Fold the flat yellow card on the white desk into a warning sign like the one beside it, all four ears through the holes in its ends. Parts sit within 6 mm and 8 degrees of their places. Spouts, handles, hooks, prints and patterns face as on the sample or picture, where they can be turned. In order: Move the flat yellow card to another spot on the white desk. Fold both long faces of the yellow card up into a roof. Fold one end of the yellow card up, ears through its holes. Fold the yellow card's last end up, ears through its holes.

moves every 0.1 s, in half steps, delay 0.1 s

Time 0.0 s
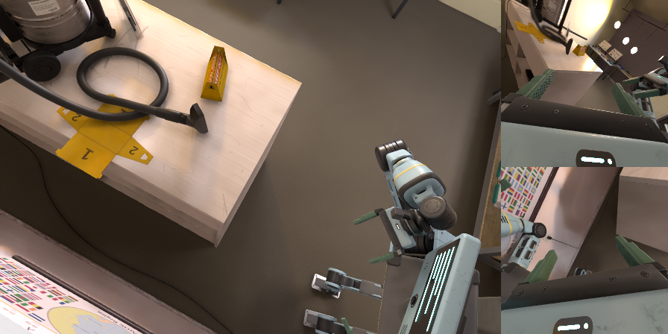C568 R616717277438574473482519596110e658724353 L576710222468510594589469533110e571778173

hold
R500496500 L500496500e499494487
R502486499e493492497 L502486499e498486466
R502474499e490482495 L502474499e498472452
R502464499e492472495 L501464497e500460448
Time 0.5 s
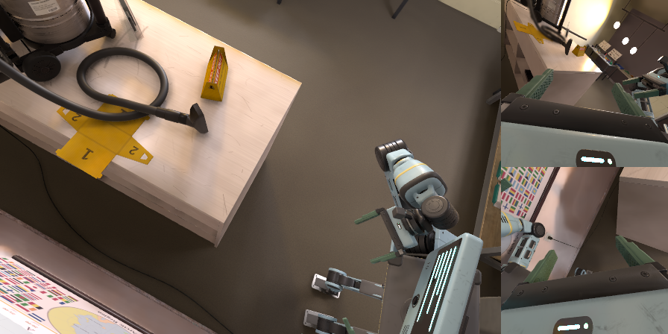C568 R616715277438573473482520596110e657723353 L577708224469511595589468532110e571777170

R502498492e503498501 L500502496502502499500 B500500500
L498502497
hold
hold
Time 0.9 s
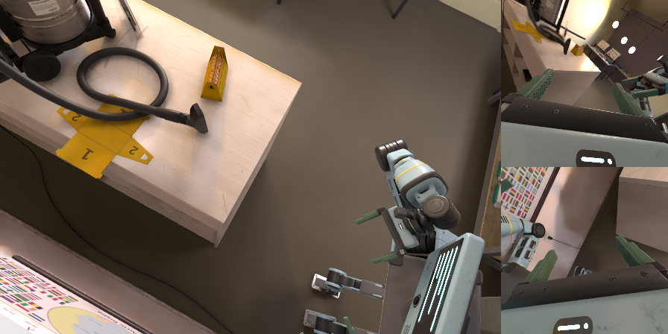C568 R616715277438573473482519596110e657723353 L577708223470510595589468532110e571777169

hold
B501500498
L499500498 B509501491
B521502478
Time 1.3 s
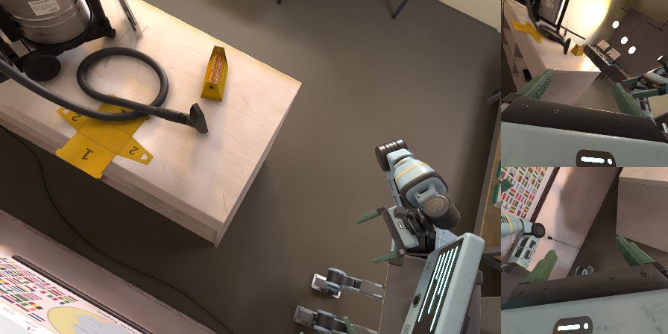C568 R616715277437573474482519596110e657723353 L577708223470510595589468532110e571777169

B533503465
B544504453
B554504444
B559504438
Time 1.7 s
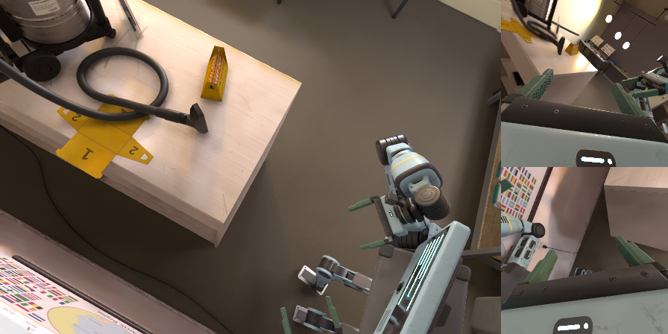C568 R608715289435573481494519598110e658723358 L563708240481510598592468521110e554777184

B562504435
B562504435
B559504438
B553504443
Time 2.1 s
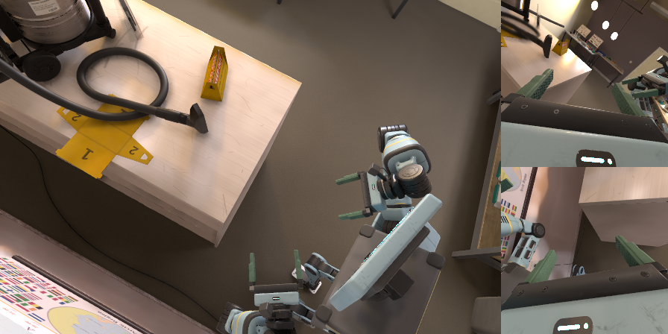C568 R598715311433574494513519597110e660723369 L544709273501510599595468503110e525777219

B545503451
B535503463
R504498498 B523502476
B510501489
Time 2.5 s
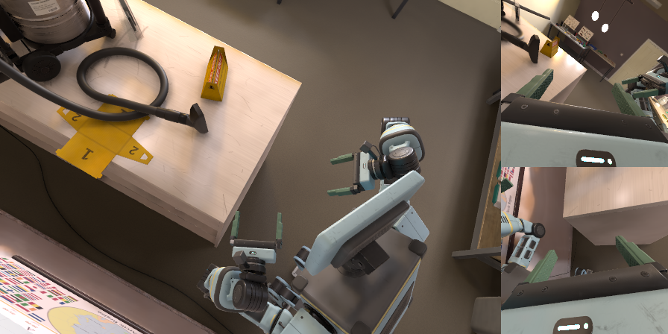C568 R594715328432574503526520595110e664723377 L535709297514510598594468490110e508777249

hold
B500500499
B502500498
B504501497
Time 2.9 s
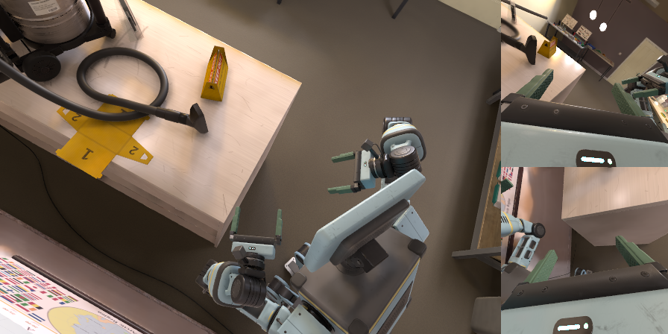C568 R595715328432573504527519594110e665723378 L536708298516510598594468488110e506777253

B505501496
B505501495
B506500494
B506500493
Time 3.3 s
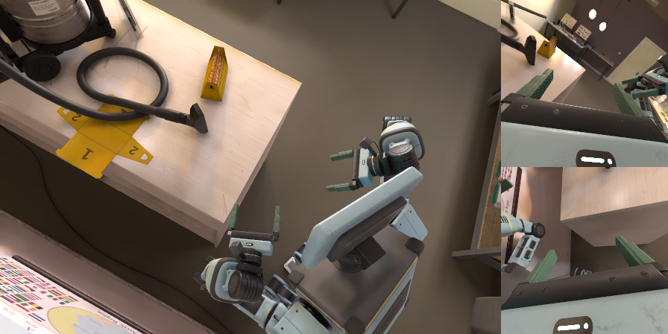C568 R594715330432574505528519594110e665723379 L535708301517510598594468487110e505777255

B507501492
B508501492
B509501491
B509501490
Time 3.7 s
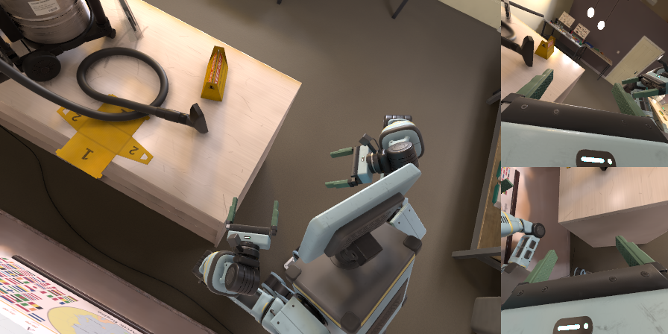C568 R593715333433574507531519593110e666723380 L533708305519510598594468485110e503777260

B509501490
B509501490
B510501490
B511502489
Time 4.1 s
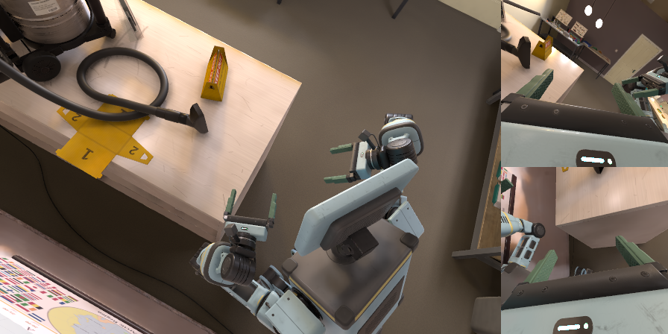C568 R593715337433574509534519592110e667723382 L532708311522510597593468482110e500777267

B511502489
B510501489
B510501489
B511501489
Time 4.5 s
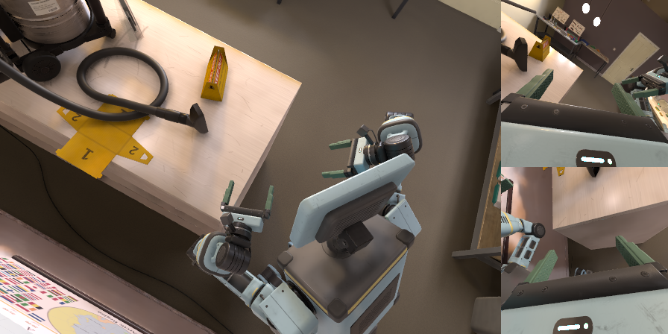C568 R592715341433574511537519591110e668723383 L531709317525510596592468479110e498777274

B511501489
B510501489
B509501489
B509501490
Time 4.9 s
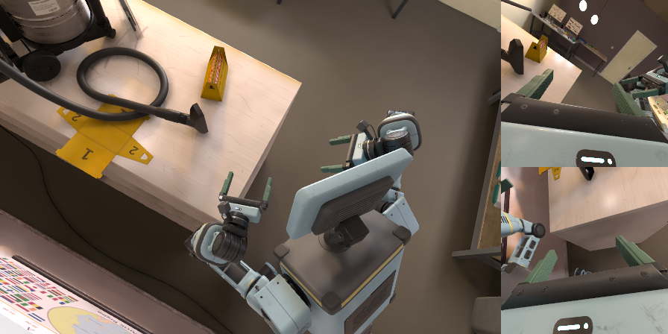C568 R592715346434574513540519590110e669723385 L530709324529510595592468476110e495777282

B509501491
B509501491
B508501491
B507501492
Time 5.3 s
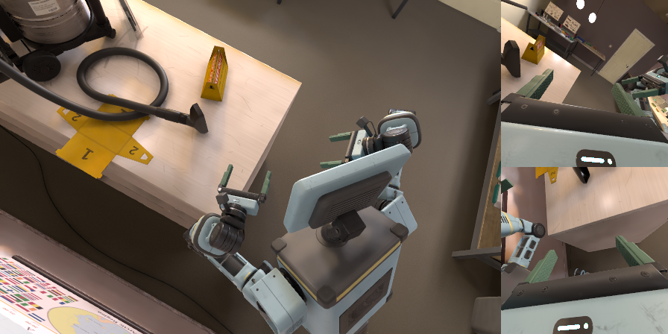C568 R592715349434574515542519588110e670723386 L529708329531510594591468473110e493777288

B506501494
B506501494
B505501495
B504500496
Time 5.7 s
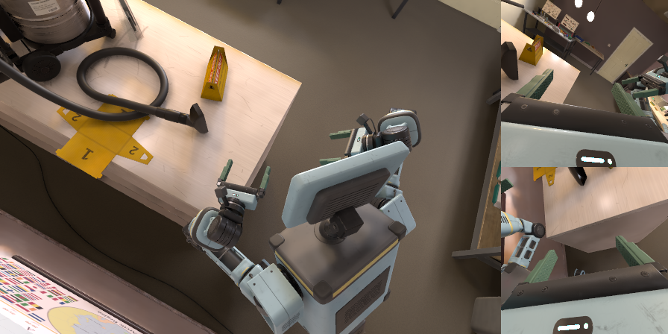C568 R592715351434574517544519588110e671723387 L529708332533510594590468471110e492777293

B503500497
B502500497
hold
hold
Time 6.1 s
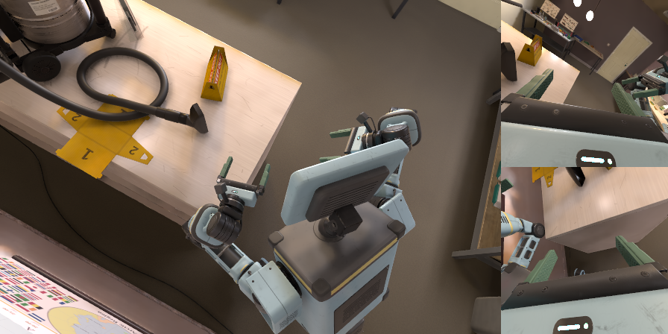C568 R593715353435574517545519587110e671723388 L529708334534510593590468470110e492777295

hold
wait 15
R500498500 L500498500
R501488498e493494502 L501488498e477486475
R501474498e489482502 L501474498e461468454
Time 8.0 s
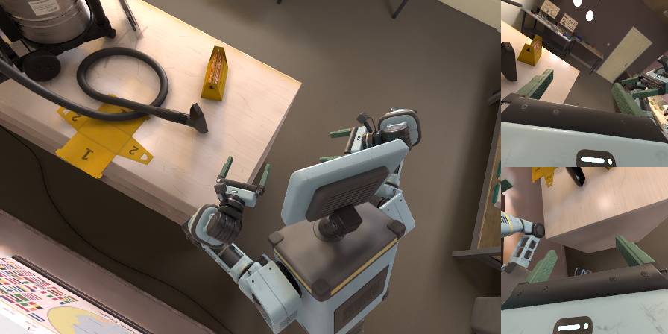C568 R593715353435574517545519587110e671723387 L529708334534510593590468470110e492777295

R499460497502500501500e487470500 L499460496502500501500e463454450
R501450498e488462498 L501450498e467444456
R503450499e491462497 L502450501e474442465
R502460501e494466498 L500458500e484454473
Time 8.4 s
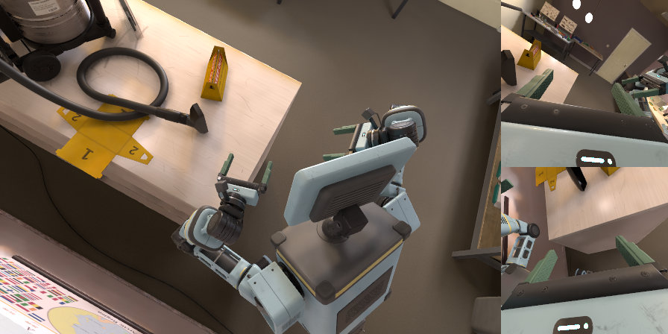C568 R593707352434573518545519587110e669717387 L529700334534509594590469470110e484767286

R500464500e499468497 L501464498e490460475
R500464500e501466496 L500464500e492460476
R500460500e499464496 L500460500e492456474
R500460500e501462496 L498460499e493456472
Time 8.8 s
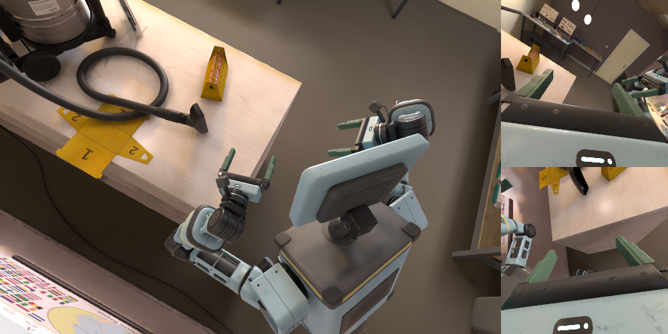C568 R593698352434573518545519587110e668709387 L530691333534509593590469470110e481756280

R500460500e502462494 L498460499e493456468
R499464502e504464495 L499464502e492456463
R499474502e508472496 L497476503e495468460
R497490503498500499500e503490499 L496494505498500499500e495484466
